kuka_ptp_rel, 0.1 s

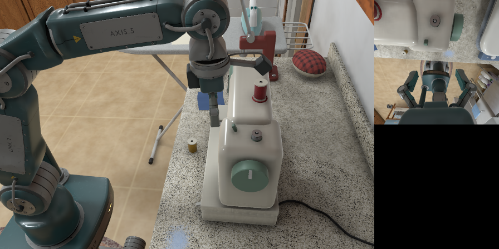R joints -9 11 74 0 92 0, 483 71 345, 4 1 -100, 15 -99 0, 70. Camera 543 -401 736, -18 73 -66, 98 17 -8

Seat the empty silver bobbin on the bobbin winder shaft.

; hold
